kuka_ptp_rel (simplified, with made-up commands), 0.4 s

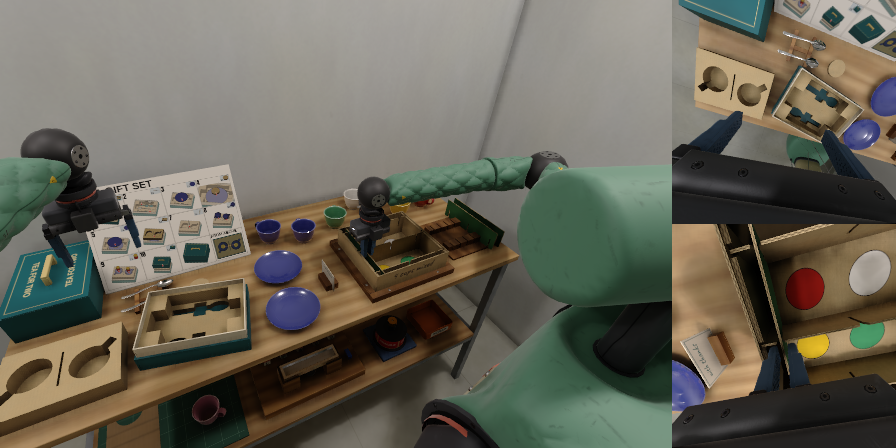R joints 91 48 -94 120 -92 86 -103, 659 -152 80, 0 0 -100, -9 -100 0, 13. L joints 119 66 -106 101 -77 98 -145, 736 474 295, 0 0 -100, 0 -100 0, 110. Torso joints 572. Base. Camera 46 355 755, 68 -43 -59, -52 -85 2

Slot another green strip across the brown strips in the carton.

R: PTP_REL {A1 2.61, A2 7.45, A3 1.87, A4 2.21, A5 3.29, A6 2.68, A7 -5.32}
L: PTP_REL {A1 0.06, A2 -0.05, A3 0.03, A4 0.02, A5 0.03, A6 0.07, A7 0.08}
